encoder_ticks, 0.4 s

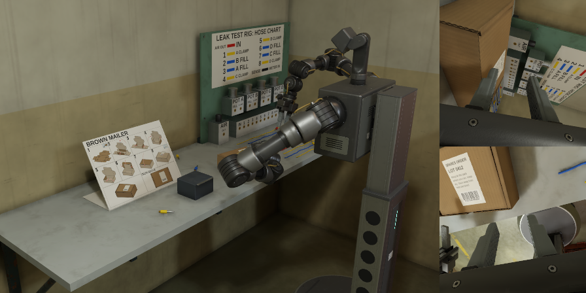R joints 106 35 -101 118 -64 9 7, 481 -146 1007, 6 30 -95, -19 -93 -30, 40. L joints 50 44 -111 132 61 -39 -63, 484 119 937, 84 -51 -21, 18 -10 98, 40. Torso joints 734. Base. Camera -714 1820 1721, 59 -73 -34, -77 -63 1
3255,2449,894,3393,1318,2151,2127,40,2615,2546,782,3555,2741,1608,1330,40,734,0,0,2048

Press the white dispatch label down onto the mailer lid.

3252,2450,893,3393,1320,2148,2124,40,2726,2710,753,3644,2626,1623,1454,60,735,0,0,2048
